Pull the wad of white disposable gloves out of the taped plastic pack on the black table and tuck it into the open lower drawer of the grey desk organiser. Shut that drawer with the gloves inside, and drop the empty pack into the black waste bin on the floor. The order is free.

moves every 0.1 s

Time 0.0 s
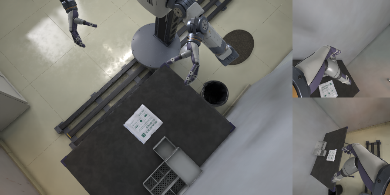C576 R427748394582536454443535426096t515488623i521606624m504606625r487607622l472604602e393780495 L533715332424525440441510580096t515512623i521394624m504394625r487393622l472396602e608769376

hold
B501500502
B503500507
B506500514
B509500522
B513499529
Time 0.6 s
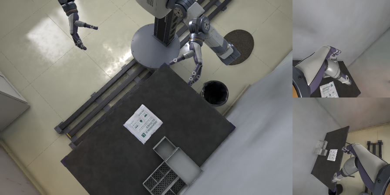C576 R429748389583536457446535424096t515488623i521606624m504606625r487607622l472604602e392780489 L537715331426525437438510578096t515512623i521394624m504394625r487393622l472396602e610769378

B516499536
B520499543
B523497549
B526496554
B530495561
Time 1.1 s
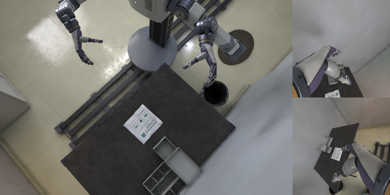C576 R438748368589536471459535416096t515488623i521606624m504606625r487607622l472604602e385780461 L554715328437525427426510567096t515512623i521394624m504394625r487393622l472396602e619769386

B533493566
B536490571
B538488574
B540485579
B542481582
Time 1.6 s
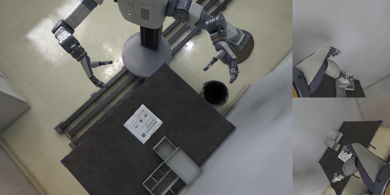C576 R455748339593536495482535408096t515488623i521606624m504606625r487607622l472604602e381780415 L578715329458525413412510546096t515512623i521394624m504394625r487393622l472396602e626769402

B543478584
B544474586
B542471587
B541468589
B539466589
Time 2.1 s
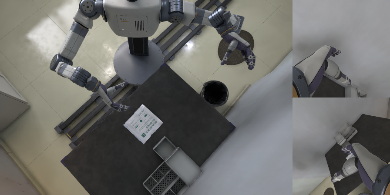C576 R478748313590536524511535407096t515488623i521606624m504606625r487607622l472604602e384780362 L598715341487525404402510516096t515512623i521394624m504394625r487393622l472396602e620769426

B536464587
B533462587
B530461585
B527460584
B523461581
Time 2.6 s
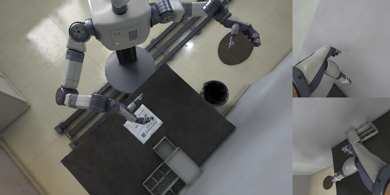C576 R501748300579536551539535415096t515488623i521606624m504606625r487607622l472604602e396780318 L606715364517525405402510486096t515512623i521394624m504394625r487393622l472396602e602769451

B519462576
B516464573
B513467568
B510469564
B507472557
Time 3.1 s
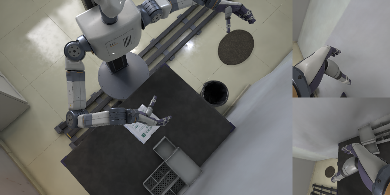C576 R519749300563536569559535427096t515488623i521606624m504606625r487607622l472604602e413780291 L604715388540525412408510461096t515512623i521394624m504394625r487393622l472396602e578769472

B505475552
B504479545
B503483539
B501486531
B500489524
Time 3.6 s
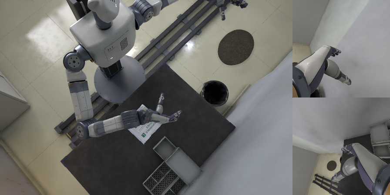C576 R529749305552536578570535438096t515488623i521606624m504606625r487607622l472604602e425780279 L599715405554525419416510447096t515512623i521394624m504394625r487393622l472396602e560769484

B500492518
B501496510
hold
hold
hold
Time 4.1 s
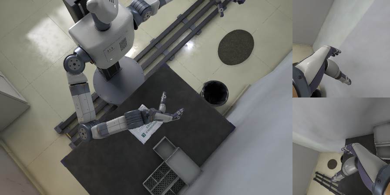C576 R531749306549536580572535440096t515488623i521606624m504606625r487607622l472604602e428780277 L598715409556525421418510444096t515512623i521394624m504394625r487393622l472396602e556769486

hold
hold
hold
hold
hold
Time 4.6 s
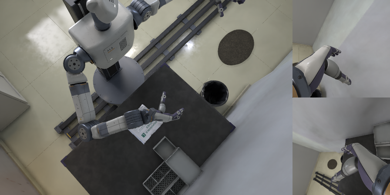C576 R531748307549536579572535440096t515488623i521606624m504606625r487607622l472604602e428780277 L598715409556525421418510444096t515512623i521394624m504394625r487393622l472396602e556769486

hold
Li499500500m500504500
Li498500500m500524497r500516501l500505502
Li496500500m501551480r500543492l502529507
Li495500500m502555456r502563465l506558491
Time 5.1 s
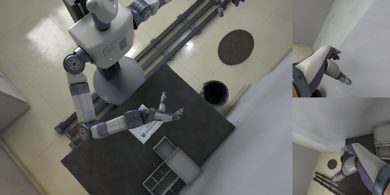C576 R531748307549536579572535440096t515488623i521606624m504606625r487607622l472604602e428780277 L597715410556525421418510444084t515512623i518395624m505433615r487424619l473413608e556769486

Lm502535456r503549448l507559464
Lm501513472r502523457l505534455
Lr501504479l501508467
Lm500501495l500499486
R500500500501500500500t500503501i500497501m500496500r500497500l500498501 L500501499500501500500t500497501i500503501r500500495l500500494
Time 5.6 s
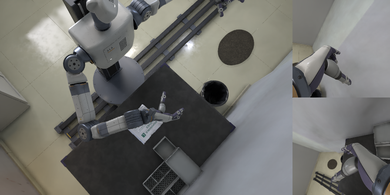C576 R531748307549536579572535440096t515488623i521606624m504606625r487607622l472604602e428780277 L597715409556525421418510444071t515512623i515396624m506456576r490461570l478461562e556769486

R502504500510505498500t500512501i500488501m500488500r500488500l500491505 L503510483502509501500t500495501i500505501r500499496
R505510501523510496500m500488500r500488500l500492504 L507522462503519503500t500496501
R505514499531513495500t500513500i500488500m500488500r500489500l500493503 L507530451502524504500t500494501i500503500
R503513497533513495500t500511500i500490500m500488500r500488500l501489503 L505532452501525504500t500490502i500505501m500500499r500500499
R499510495533513495500t500512500i500488500m500488500r500488500l500487502 L502531458499523504500t500498500i500495498m500501500r500501500
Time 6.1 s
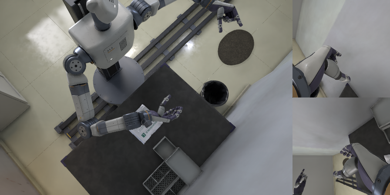C576 R533752306565496576565556448067t515506624i521588626m504588625r488588622l473588610e423793283 L599727389525530408403507476055t515502625i516409628m506456574r490460566l478461559e555774485

R497509494533513495500t500514500i500489500m500488500r500488500l500488501 L500530462497521503500t500489502i500504501m500500499r500500499e496515497
R494509491534512495500t500512500i500489500m500489500r500489500 L500530465495519503500t501472501i501522501m500500497r500500497l501499498e495516498
R492509489534512496500t500507500i500497500m500498500r500494500l500498499e488534527 L501531469494516502500t499500500i500496499m501500500r500499500l501500500e494517497
R489508488534511497500t500499500i500498500m500498500r500498500l500501499 L501532472494514501500t500490500i500506500m500500499r500500499l501500499
R488506488533510497500t500504499i500496499m500497499r500498500l500498500 L501532475495512500500t499512498i498488497m500500502r500500502l500500501
